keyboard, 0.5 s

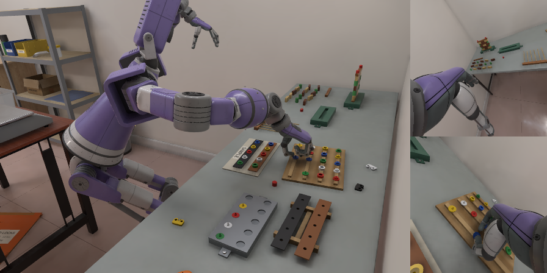R 279 523 890, 0 100 0, 99 0 -12, 6, tips 17 32 107, 18 62 108, 7 44 74, -10 40 66. L -15 232 1539, 0 100 0, -99 0 -13, 96, tips 15 12 123, 21 -106 124, 4 -106 125, -13 -107 122. Camera 541, -3 43 90, 100 6 0

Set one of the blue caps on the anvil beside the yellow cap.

R> x6 thumb 0 6 0 index 1 -10 0
